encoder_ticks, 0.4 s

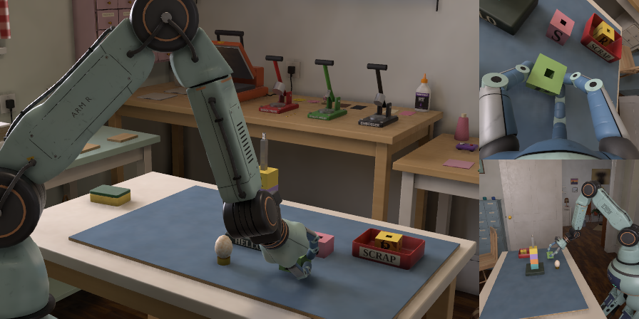R joints 48 31 127 121 47 -68, 428 -303 53, 79 -4 -61, -5 -100 0, 35, tips 0 -51 148, 10 8 147, -10 8 147. Torso joints 266. Base. Camera -663 -801 586, 83 49 -27, 51 -86 1
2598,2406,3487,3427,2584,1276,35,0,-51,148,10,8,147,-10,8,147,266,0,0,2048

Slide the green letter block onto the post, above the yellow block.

2605,2348,3492,3373,2560,1344,21,0,-40,147,8,1,144,-7,2,144,266,0,0,2048
